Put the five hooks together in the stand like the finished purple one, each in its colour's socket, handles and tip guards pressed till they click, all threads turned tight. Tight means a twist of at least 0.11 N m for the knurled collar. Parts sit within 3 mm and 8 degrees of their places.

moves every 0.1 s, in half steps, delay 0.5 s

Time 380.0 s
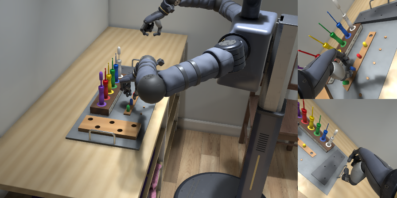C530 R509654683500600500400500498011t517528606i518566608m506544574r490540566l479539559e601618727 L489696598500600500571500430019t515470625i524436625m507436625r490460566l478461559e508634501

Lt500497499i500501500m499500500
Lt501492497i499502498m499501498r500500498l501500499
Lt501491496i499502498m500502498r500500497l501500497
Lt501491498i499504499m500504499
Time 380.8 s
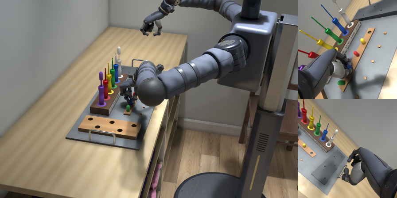C530 R509654683500600500400500498011t517528606i518566608m506544574r490540566l479539559e601618727 L489700598500600500571500430007t515463624i524442625m506440625r490460564l479461558e509636501

L488434528l500499499
L485430548l500499499e472470543
L484432560r499499499e466466556
L483430566
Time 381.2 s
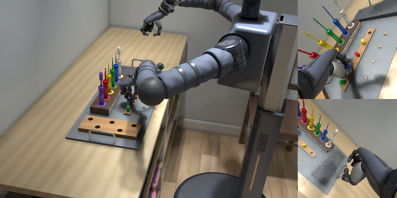C530 R509654683500600500400500498011t517528606i518566608m506544574r490540566l479539559e601618727 L489696598500600500571500430007t514464625i524443626m506441626r490460561l479461555e508634501

L481430566
L477430564
L473430561
L468432562
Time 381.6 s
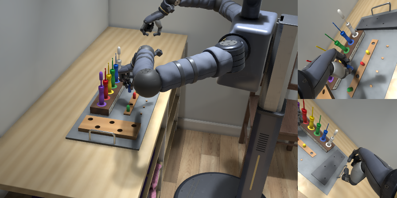C530 R509654683500600500400500498011t517528606i518566608m506544574r490540566l479539559e601618727 L486681607500600500571500430007t515464624i524443626m506441626r490459560l479459554e503628509

L464434560
L460436558
L458440558503500500500e494466561
L463456548
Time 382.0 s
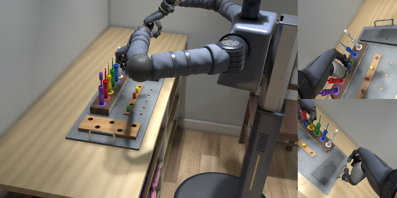C530 R509654683500600500400500498011t517528606i518566608m506544574r490540566l479539559e601618727 L481666621500600500571500430007t515464624i524443626m506441626r490458559l478459554e497622523

L470472534
L483488517t502493498i499504498m500504498
Lr500500499
Ll500500499
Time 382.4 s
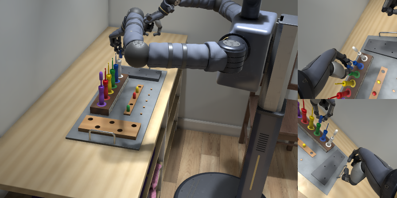C530 R509654683500600500400500498011t517528606i518566608m506544574r490540566l479539559e601618727 L471651636500600500571500430007t515464624i524443626m506441626r490458559l478459554e495615537

hold
hold
hold
L500512497501500502500
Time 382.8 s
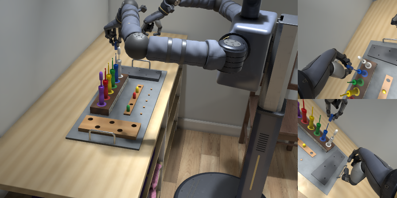C530 R509654683500600500400500498011t517528606i518566608m506544574r490540566l479539559e601618727 L468648640500600500571500430006t515464624i524443625m506441625r490458559l478459554e495613543

L502524496
L502524496
L499520498t501493498r500499499
L500522500i499505499
L500526500
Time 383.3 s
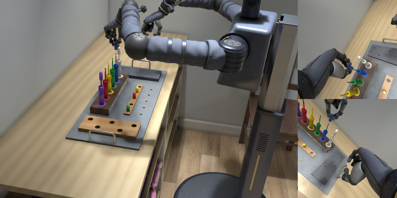C530 R509654683500600500400500498011t517528606i518566608m506544574r490540566l479539559e601618727 L468648640500600501571501430006t515464624i524443625m506441625r490459558l478459553e495614542

L500530500
L502532499
L502522499
hold
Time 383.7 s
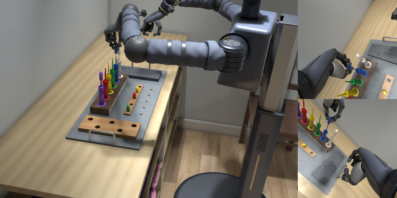C530 R509654683500600500400500498011t517528606i518566608m506544574r490540566l479539559e601618727 L468654639499600501571501430006t515464624i524443625m506441625r490458558l478459553e495617541

hold
hold
L499502498500496500500t501494499i499503499m500503499
Lt500498500i500501500m500501500
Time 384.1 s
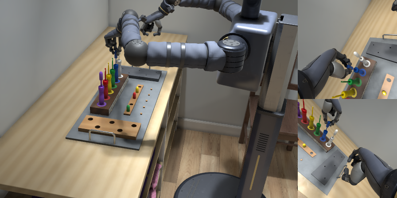C530 R509654683500600500400500498011t517528606i518566608m506544574r490540566l479539559e601618727 L468660639499600501571501430006t515464624i524443626m506441625r490458558l478459553e495620541

L500500500t500501500i500499500m500499500
L500496500500502500500t500502500i500498500m500498500
L500480500t500503500i500496500m500496500
L500464497t500504500i500495500m500496500
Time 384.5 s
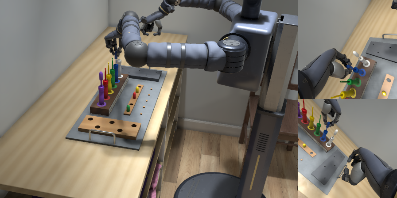C530 R509654683500600500400500498011t517528606i518566608m506544574r490540566l479539559e601618727 L468660639499600501571502430006t515464624i524443626m506441625r490458558l478459553e495620541

L510454480t501509500i500490500m500492500r500502503l500500502e501472484
L522456459497498500500m500495500r500502504l500500503e503470463
L534476434r500503504l500500503e507482441
L539500418499496498500m500499500r500502503l500500503
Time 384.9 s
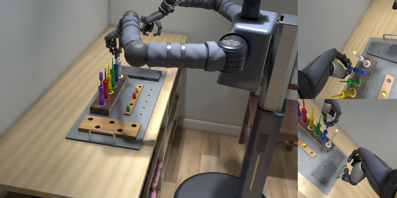C530 R509654683500600500400500498011t517528606i518566608m506544574r490540566l479539559e601618727 L469659639499600502572502430010t514466625i524442626m506440625r490458558l478459553e495619541

L539522413499494498500r500500502
L534536414499494498500i500501499r500500502
L529550420499494498500l500500501
L524558424499494498500r500500502
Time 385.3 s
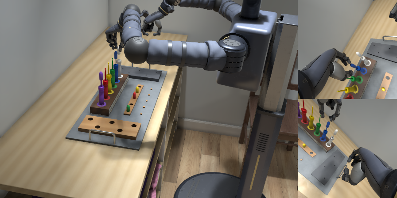C530 R509654683500600500400500498011t517528606i518566608m506544574r490540566l479539559e601619727 L472650633499600501572502431027t515474625i524432626m506432625r490460561l478459555e496614533

L519566427499494498500r500499502l501502502
L514570431
L512572435499496498500e536524440
L510576439499496498500e536520444
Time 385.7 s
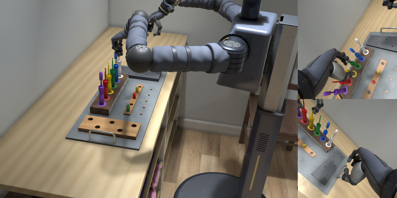C530 R509654683500600500400500498011t517528606i518566608m506544574r490540566l479539559e601619727 L480656614499600501575501434028t515475625i524432625m506432625r490461564l478459557e500618515

L510578441500496500500e537518449
L509578444
L507564458
L505548472
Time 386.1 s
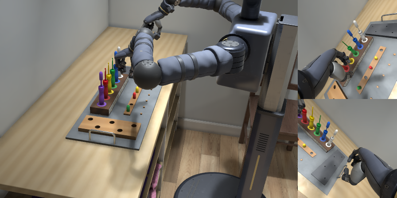C530 R509654683500600500400500498011t517528606i518566608m506544574r490540566l479539559e601618727 L484671598500600500577500437028t515475625i524432625m506432625r490460566l479461559e507624500

L502526486
L502508496
hold
hold
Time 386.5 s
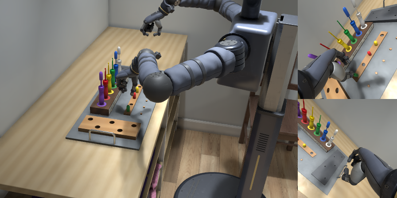C530 R509654683500600500400500498011t517528606i518566608m506544574r490540566l479539559e601618727 L486687586500600500579500439028t515475625i524432625m506432625r490460566l479461559e515629490

L500516500t500494499i500502500m500504500
L501532502t500493499i500503500m500505500
L501536502
L500528500t500496500i500503500m500505500
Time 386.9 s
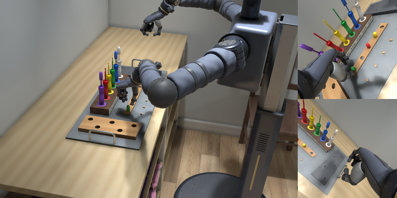C530 R509654683500600500400500498011t517528606i518566608m506544574r490540566l479539559e601618727 L486692583500600500579500439028t515475625i524432625m506432625r490460566l479461559e516630489

L500516500i500503500m500505500
L502508499t500497500i500503500m500505500
Lt500497500i500503500m500505500
Lt500496500i500503500m500505500
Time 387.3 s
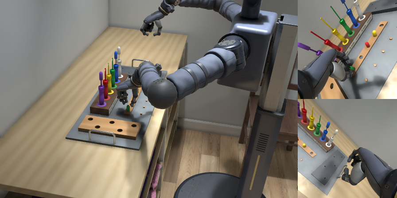C530 R509654683500600500400500498011t517528606i518566608m506544574r490540566l479539559e601618727 L486697583500600500579500439020t515470624i524434625m506436625r490460566l479461559e516632489

L500500500t500501500i500504500m500500499
Lm500499499
Li500504501
L500498500i500504500
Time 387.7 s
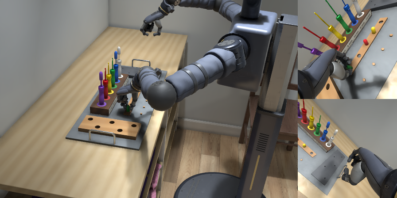C530 R509654683500600500400500498011t517528606i518566608m506544574r490540566l479539559e601618727 L487700583500600500579500439012t515467624i524438625m506441625r490460566l479461559e516633490

L500480500i500505500
L498460501i500505500
L493446515t500495499i499502499m500502500r500500499l500500499
L489438530r500500497l500499498
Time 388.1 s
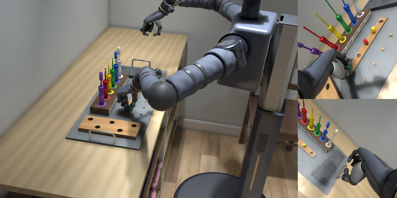C530 R509654683500600500400500498011t517528606i518566608m506544574r490540566l479539559e601618727 L487700583500600500579500439010t515467624i524442625m506441625r490460566l479461559e516633490

L485432548t501493499i499501499l501500497e466478539
L482430560t501495499i499503499r500500497l501500497e459476552
L479430564t501496499m500502499r500499498l500499498e459478556
L480428561t501496499r500499498e464478556
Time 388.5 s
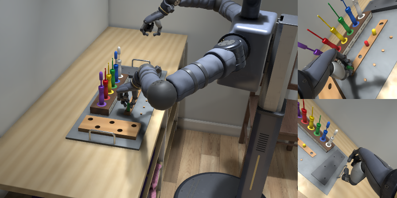C530 R509654683500600500400500498011t517528606i518566608m506544574r490540566l479539559e601618727 L486694584500600500579500439009t515468624i524446626m506441625r490460566l479461559e516631490

L476428559l500499499e466472562
L473430559r500499498
L469432559
L466434562501500502500
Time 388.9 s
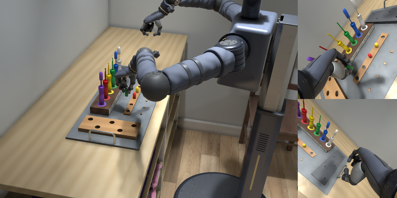C530 R509654683500600500400500498011t517528606i518566608m506544574r490540566l479539559e601618727 L483679595500600500579500439007t515466624i524445626m506442625r490460563l479461556e508626500

L464436563
L464442560
L469456552
L476472539
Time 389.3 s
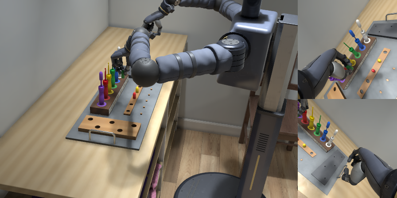C530 R509654683500600500400500498011t517528606i518566608m506544574r490540566l479539559e601618727 L477664608500600500579500439007t515466624i524445626m506442625r490459560l479459555e501620513

L487488519e498486521
hold
L499498498
hold
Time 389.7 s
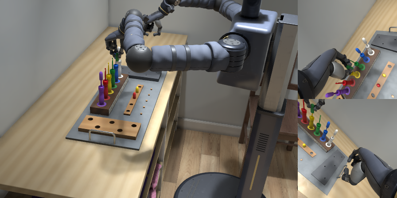C530 R509654683500600500400500498011t517528606i518566608m506544574r490540566l479539559e601618727 L469651621500600500579500439007t515466624i524445626m506442625r490459560l479460555e497615527

L500502500
L496510501501500502500
L491518501
L494516499501500502500
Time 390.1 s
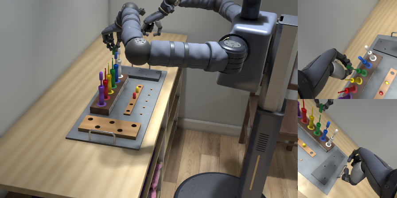C530 R509654683500600500400500498011t517528606i518566608m506544574r490540566l479539559e601619727 L467648625500600500579500439007t515466624i524445626m506442625r490459560l479460555e496613530

L499510498
L500510500
L500514500
L500520500
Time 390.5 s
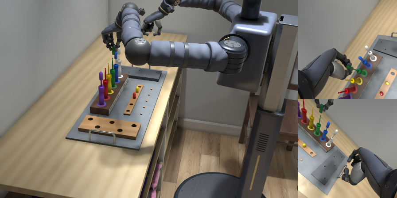C530 R509654683500600500400500498011t517528606i518566608m506544574r490540566l479539559e601619727 L466649625499600501579501439007t515466624i524445626m506442625r490459560l479460555e496614530

L500526500
L502532499
L502534499
L500522500
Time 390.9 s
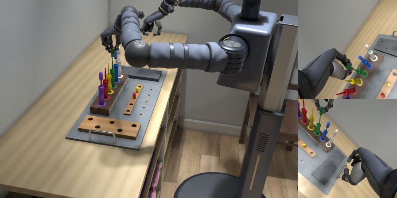C530 R509654683500600500400500498011t517528606i518566608m506544574r490540566l479539559e601619727 L465652625498600501579502439007t515466624i524445626m506442625r490459560l479460555e496616530

hold
hold
L502502499498498501500i500503499l500500499
L500500500498496501500t500499500i500501500m500501500l500500499
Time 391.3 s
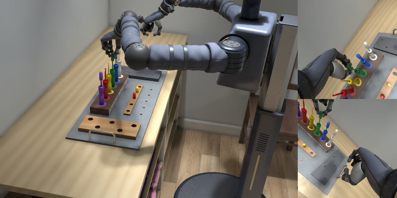C530 R509654683500600500400500498011t517528606i518566608m506544574r490540566l479539559e601619727 L465658625498600501579502439007t515466624i524445626m506442625r490459560l479460555e496619529

L500498500500500500500t500501500i500499500m500499500l500500501
L500494500t500502500i499498500m500498500l500500501
L500480500500502500500t500503500i500496500m500496500
L504464502500502500500t500504500i500495500m500495500
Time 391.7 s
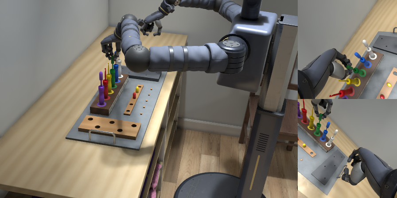C530 R509654683500600500400500498011t517528606i518566608m506544574r490540566l479539559e601619727 L465660625498600501579502439007t515466624i524445626m506442625r490459560l479460555e496619529

L525460504t500507500i500489500m500492500r500500502l500500501
L550466508500502500500r500502503l501501503e501474504
L571496510500504500500r500502503
L580532509499506498500m500498500r500501503l501501503
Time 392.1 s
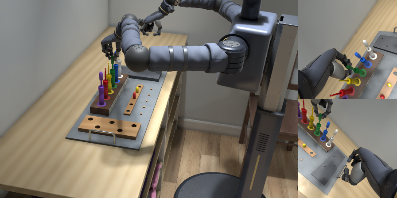C530 R509654683500600500400500498011t517528606i518566608m506544574r490540566l479539559e601619727 L465659625498600501579502439010t515468624i523443626m506441625r490459560l478459555e496618530

L572562505499508498500
L557576501499508498500r500500502
L545588497499508498500r500500502
L536592496499510498500
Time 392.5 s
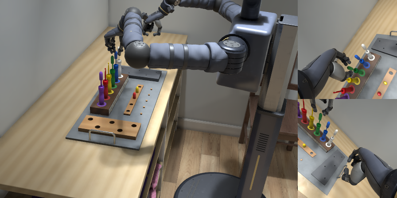C530 R509654683500600500400500498011t517528606i518566608m506544574r490540566l479539559e601619727 L473652627498600501578502438026t515474624i523433626m507433625r490460562l479460557e496615530

L532596497500510497500r500499501e505546494
L526594499500508497500e506542498
L517578500
L510558503500504500500
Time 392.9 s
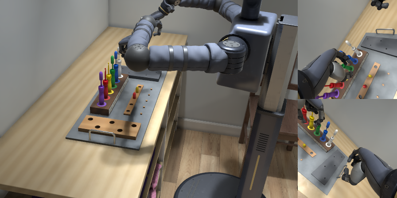C530 R509654683500600500400500498011t517528606i518566608m506544574r490540566l479539559e601619727 L488666627499600500575501434028t515475624i523432626m507432625r490460565l479461559e496623530

L504530502
hold
L500500500
hold
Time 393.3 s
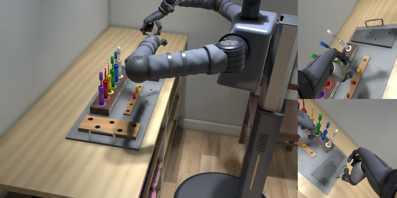C530 R509654683500600500400500498011t517528606i518566608m506544574r490540566l479539559e601618727 L494686627500600500570500429028t515475624i523432626m507432625r490460566l479461559e497633529

L500502500t500495500i500505500m500504500
L502516499i500506500
L504532499t500495500i500506500m500505500
L504534499t500495500i500506500m500505500
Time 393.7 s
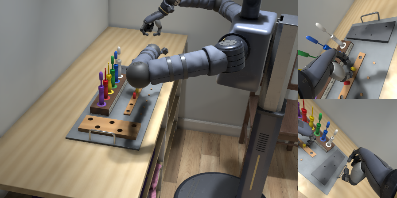C530 R509654683500600500400500498011t517528606i518566608m506544574r490540566l479539559e601618727 L495692627500600500569500428028t515475624i523432626m507432625r490460566l479461559e498635530

L503528500t500496500i500506500m500505500
L500516500t500496500i500507499m500505500
L500508500t500495500i500507499m500505500
L500504500t500495500i500506500m500502500
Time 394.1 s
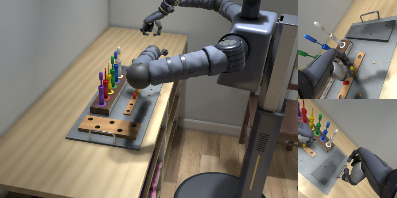C530 R509654683500600500400500498011t517528606i518566608m506544574r490540566l479539559e601618727 L495696627500600500569500428019t515470624i523437626m507436625r490460566l479461559e498637530

Lt500497499i500501500
Lt501493497i499502498m499503498r500500497l500500498
Lm499504498
Lt501492498i499504499m500506498r500500497l501500497
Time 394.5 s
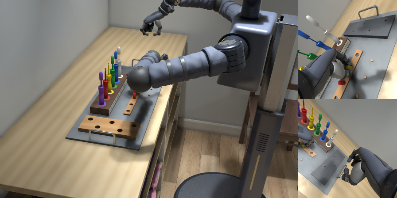C530 R509654683500600500400500498011t517528606i518566608m506544574r490540566l479539559e601618727 L495700627500600500569500428009t515466625i524444625m507441625r490460566l479461559e499640530

L500496500r500500497
L500480500l500500498
L499460498t500493498r499500497l500500498e494474499
L489440495e493460493
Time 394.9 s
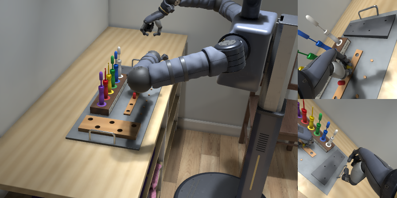C530 R509654683500600500400500498011t517528606i518566608m506544574r490540566l479539559e601618727 L495700627500600500569500428006t515464624i524446625m506441625r491460564l479461558e499640530

L479426491r500499497l500499498e494454485
L468416479
L461412469
L456412465t499492498r499499499l500499499
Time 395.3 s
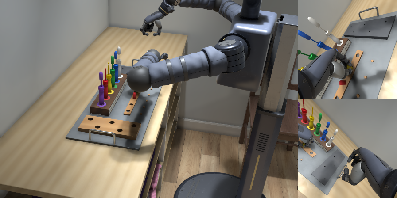C530 R509654683500600500400500498011t517528606i518566608m506544574r490540566l479539559e601618727 L495696627500600500569500428006t516465624i524446626m507442625r490460561l479461555e498637530

L454414467
L446418470
Re498500501 L440422472e507460475
L433426472e508460480
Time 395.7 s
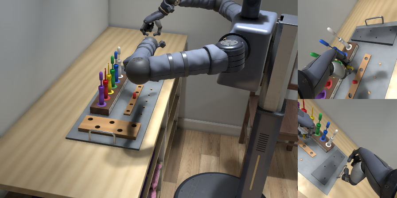C530 R509654683500600500400500498011t517528606i518566608m506544574r490540566l479539559e601618727 L489678623500600500569500428006t516465624i524446626m507442625r490459558l479460553e498627524

Re502500499 L430432474
L439450480e502482496
L453466487e500494500
L475488493
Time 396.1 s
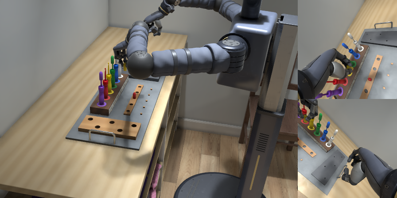C530 R509654683500600500400500498011t517528606i518566608m506544574r490540566l479539559e601618727 L477660616500600500569500428006t515465625i524447626m507442626r490458558l478459552e499618518

L492494499501500502500
L500500500
hold
L500502500
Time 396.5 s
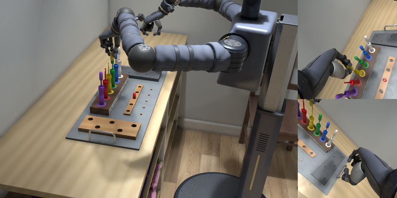C530 R509654683500600500400500498011t517528606i518566608m506544574r490540566l479539559e601619727 L464649611501600500569500428006t515465625i524447626m507442626r490458558l478459552e500613516

L496510501500498503500
L494518502498500504500
L496518501498500504500
L499512498
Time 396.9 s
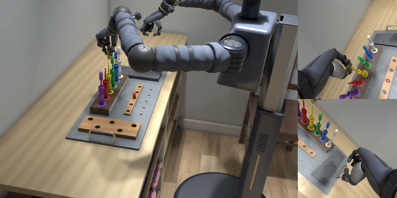C530 R509654683500600500400500498011t517528606i518566608m506544574r490540566l479539559e601618727 L463648611500600500569500428006t515465625i524447626m507442626r490458558l478459552e500613516

L500510500
L500514500
L503520500
L504526499
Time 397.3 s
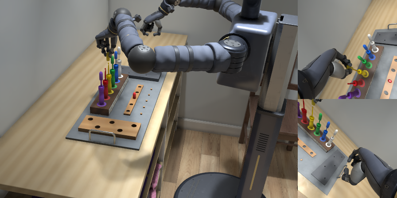C530 R509654683500600500400500498011t517528606i518566608m506544574r490540566l479539559e601618727 L462651611498600499569501428006t515465625i524447626m507442626r490458558l478459552e500614516

L504532499
L504538499
L503520500
L502506499
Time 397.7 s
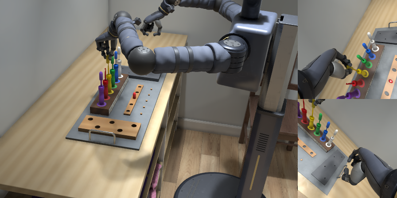C530 R509654683500600500400500498011t517528606i518566608m506544574r490540566l479539559e601618727 L462654611497600500570502428006t515465625i524447626m507442626r490458558l478459552e500616516

hold
L502504499
Lt500494498i500501499m499504498
L499502498499498498500t500498500i500501500m500501500
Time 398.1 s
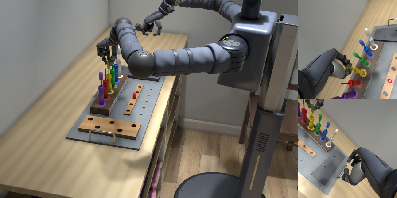C530 R509654683500600500400500498011t517528606i518566608m506544574r490540566l479539559e601618727 L463660611497600500570502428005t515465625i524447625m507442625r490458558l478459552e500619516

L499500498499496498500t500501500i500499500m500499500
L500498500500500500500t500502500i500498500m501498500
L500496500t500503500i500496500m500497500
L500480500500502500500t500504500i500495500m500496500
